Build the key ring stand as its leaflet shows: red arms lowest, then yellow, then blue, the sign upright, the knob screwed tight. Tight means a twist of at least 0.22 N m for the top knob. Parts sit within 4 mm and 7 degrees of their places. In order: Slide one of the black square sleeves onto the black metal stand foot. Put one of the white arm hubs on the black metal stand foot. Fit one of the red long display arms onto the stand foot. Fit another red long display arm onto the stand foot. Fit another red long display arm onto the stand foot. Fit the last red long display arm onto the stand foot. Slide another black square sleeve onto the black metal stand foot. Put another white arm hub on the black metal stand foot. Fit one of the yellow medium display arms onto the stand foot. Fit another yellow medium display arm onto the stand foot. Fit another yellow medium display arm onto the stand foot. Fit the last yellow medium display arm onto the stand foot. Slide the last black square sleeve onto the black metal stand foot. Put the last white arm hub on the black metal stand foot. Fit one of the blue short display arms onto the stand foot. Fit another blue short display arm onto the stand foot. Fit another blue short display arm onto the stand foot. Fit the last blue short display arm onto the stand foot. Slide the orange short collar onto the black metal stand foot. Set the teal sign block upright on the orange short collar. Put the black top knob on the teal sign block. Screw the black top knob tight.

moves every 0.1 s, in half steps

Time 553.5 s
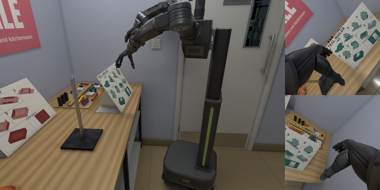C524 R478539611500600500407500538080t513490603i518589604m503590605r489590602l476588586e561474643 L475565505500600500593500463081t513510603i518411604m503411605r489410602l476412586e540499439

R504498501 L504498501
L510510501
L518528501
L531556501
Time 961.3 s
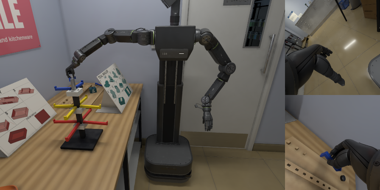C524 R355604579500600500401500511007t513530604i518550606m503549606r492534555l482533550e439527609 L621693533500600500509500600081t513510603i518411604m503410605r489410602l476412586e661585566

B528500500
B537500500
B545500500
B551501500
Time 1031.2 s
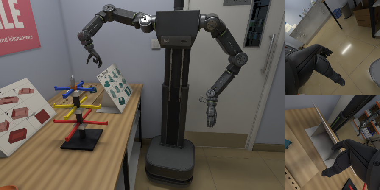C524 R411572553467594494592534521070t513498604i520580605m506581605r492534555l482533550e441486600 L618671513500600500527500596081t513510603i518411604m503410605r489410602l476412586e662563538

R494518529506480502500e498492491
R487530546510468501500
R483536558514462502500
R480540563516456503500
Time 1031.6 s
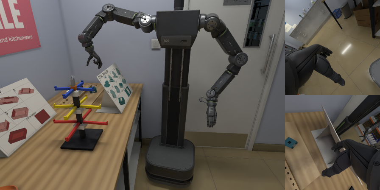C524 R409576559467594494587533535070t513498604i520580605m506581605r492534555l482533550e441486599 L618671513500600500527500596081t513510603i518411604m503410605r489410602l476412586e662563538

R479540565516454501500
R477542564516452501500
R477542564516452501500
R476542562516452501500
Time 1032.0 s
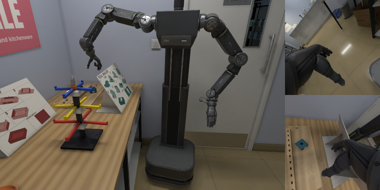C524 R406583570469595493575529559070t513498604i520580605m506581605r492534555l482533550e440487597 L618671513500600500527500596081t513510603i518411604m503410605r489410602l476412586e662563538

R474540559516452501500
R475540557516452501500
R476540555515452500500
R474540555515452498500
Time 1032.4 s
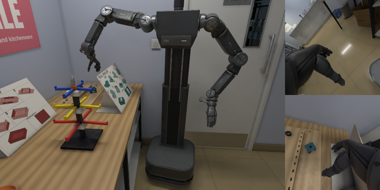C524 R402590579471595493556523579070t513498604i520580605m506581605r492534555l482533550e439489595 L618671513500600500527500596081t513510603i518411604m503410605r489410602l476412586e662563538

R472540554515452498500
R471542550515452498500
R470540547515452498500
R472540546516452496500
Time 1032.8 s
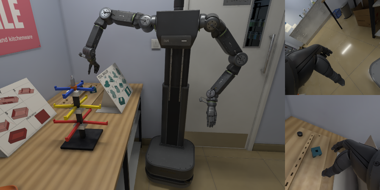C524 R397597587474596494534515593070t513498604i520580605m506581605r492534555l482533550e437493594 L618671513500600500527500596081t513510603i518411604m503410605r489410602l476412586e662563538

R470540545514452496500
R471542544514452496500
R471542542512452493500
R472542540512452493500
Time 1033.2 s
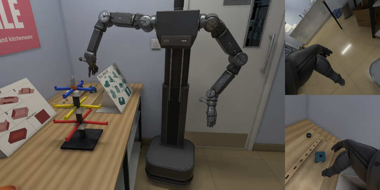C524 R392604595479598495508507599070t513498604i520580605m506581605r492534555l482533550e436497592 L617671513500600500527500596081t513510603i518411604m503410605r489410602l476412586e662563538

R472542538513450491500
R473544534511452491500
R476546533512452489500
R480548532510454488500
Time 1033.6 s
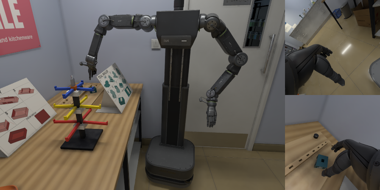C524 R388611601486599496482501598070t513498604i520580605m506581605r492534555l482533550e435504590 L617671513500600500527500596081t513510603i518411604m503410605r489410602l476412586e662563538

R483550528508456486500
R489548524508462486500
R494544519506468487500
R500536515505474489500
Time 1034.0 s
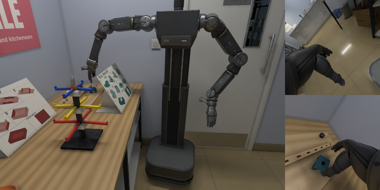C524 R386619605495600499460499592070t513498604i520580605m506581605r492534555l482533550e435511589 L617671513500600500527500596081t513510603i518411604m503410605r489410602l476412586e662563538

R503528511503480490500
R504518507
R503510503501494496500
hold
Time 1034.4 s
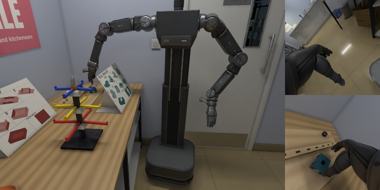C524 R386623606500600500452500588070t513498604i520580605m506581605r492534555l482533550e435514588 L617671513500600500527500596081t513510603i518411604m503410605r489410602l476412586e662563538

hold
R502498501
hold
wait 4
R502518499
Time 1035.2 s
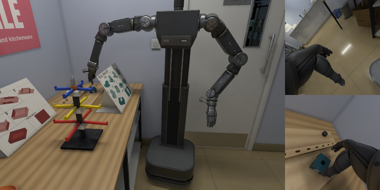C524 R386623607500600500452500588070t513498604i520580605m506581605r492534555l482533550e435515588 L617671513500600500527500596081t513510603i518411604m503410605r489410602l476412586e662563538

R504538499500502500500
R504560499
R504570501
R504566501
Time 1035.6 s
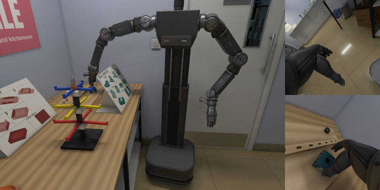C524 R386633607501600500453501588070t513498604i520580605m506581605r492534555l482533550e436523587 L617671513500600500527500596081t513510603i518411604m503410605r489410602l476412586e662563538

R504552501
R502532499
R502516499
hold
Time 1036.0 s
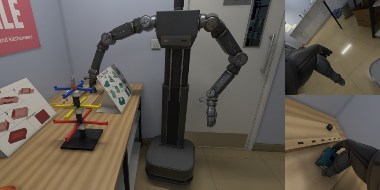C524 R387638606501600500453500588070t513498604i520580605m506581605r492534555l482533550e438531585 L617671513500600500527500596081t513510603i518411604m503410605r489410602l476412586e662563538

hold
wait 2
R502498501t501509500i498491500m498490500
hold
Rt501508500m498492500
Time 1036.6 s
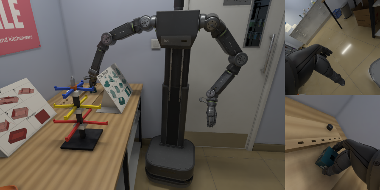C524 R387638606500600500453500588057t513504604i518574605m504574605r492534555l482533550e438531585 L617671513500600500527500596081t513510603i518411604m503410605r489410602l476412586e662563538

hold
Rt501503500i499498500m499498500
Rt501505500i499496500m500497500
Rt501507500i499495500m500496500
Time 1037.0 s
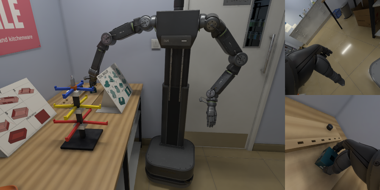C524 R387638607500600500453500588053t514506604i517572605m503572605r492534555l482533550e438531585 L617671513500600500527500596081t513510603i518411604m503410605r489410602l476412586e662563538

Rt500508500i500494500m500495500
Rt500509500
Rt500510500i501494499m501495500
hold
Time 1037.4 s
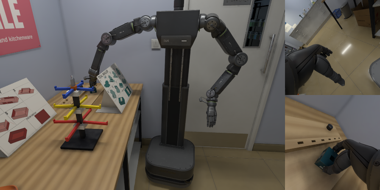C524 R387638607500600500453500588052t514506605i518571605m503571606r492534555l482533550e438531585 L617671513500600500527500596081t513510603i518411604m503410605r489410602l476412586e662563538

hold
hold
R502480501
R502460499
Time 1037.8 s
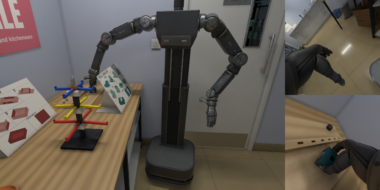C524 R387637606500600500453500588052t514506605i518570605m504570606r492534555l482533550e438531585 L617671513500600500527500596081t513510603i518411604m503410605r489410602l476412586e662563538

R504438495500496500500
R506422487500490500500
R512406472499484498500
R519396456499478498500
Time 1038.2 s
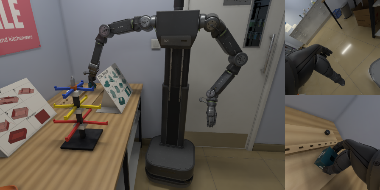C524 R387625604500600500448500585052t514506605i518570605m504570606r492534555l482533550e435518588 L617671513500600500527500596081t513510603i518411604m503410605r489410602l476412586e662563538

R526390441499474498500
R530388432499472498500
R533388424499472498500e515390527
R535388423499472498500e521400529
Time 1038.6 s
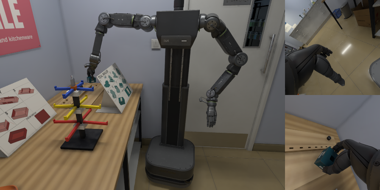C524 R391608593501600500436501577052t514506605i518570605m504570606r492534555l482533550e435499591 L617671513500600500527500596081t513510603i518411604m503410605r489410602l476412586e662563538

R535390423498474499500
R536390425500476500500
R536394427500478500500
R534398433500480500500
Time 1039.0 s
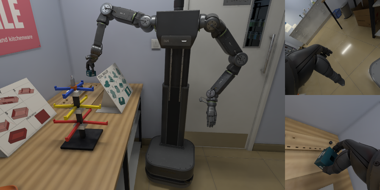C524 R397591581501600500426501568052t514506605i518570605m504570606r492534555l482533550e440485595 L617671513500600500527500596081t513510603i518411604m503410605r489410602l476412586e662563538

R529410442500482500500
R525422451500486500500
R519438462500490500500
R516452473500494500500
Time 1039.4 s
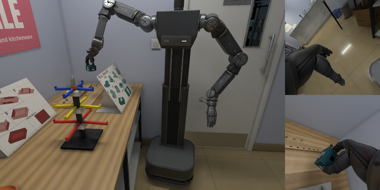C524 R400579574500600500422500562052t514506605i518570605m504570606r492534555l482533550e444476597 L618671513500600500527500596081t513510603i518411604m503410605r489410602l476412586e662563538

R511470484
hold
hold
hold
hold
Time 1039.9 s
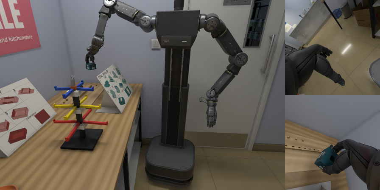C524 R401576572500600500421500561052t514506605i518570605m504570606r492534555l482533550e445473597 L618671513500600500527500596081t513510603i518411604m503410605r489410602l476412586e662563538

B501500500
B508500503
B521501508
B535502513
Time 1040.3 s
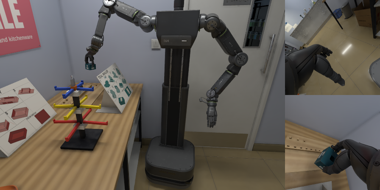C524 R400576568500600499420501561052t514506605i518570605m504570606r492534555l482533550e444473591 L617671511500600499526501597081t513510603i518411604m503410605r489410602l476412586e661563535

B545502517
B550502519
B549503519
B544502516
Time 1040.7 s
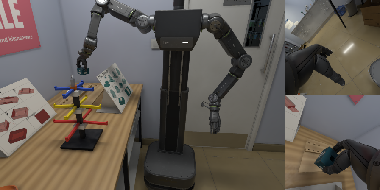C524 R396577536501600501417500556052t514506605i518570605m504570606r492534555l482533550e438473565 L616671491500600501520499598081t513510603i518411604m503410605r489410602l476412586e659563520

B534501513
B520501508
B509501504
B511500504
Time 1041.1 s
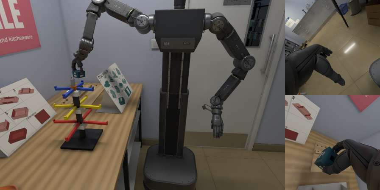C524 R395576522500600500416500554052t514506605i518570605m504570606r492534555l482533550e437473551 L616671483500600500518499598081t513510603i518411604m503410605r489410602l476412586e658563513

B524499509
B537498514
B546498517
B550498519
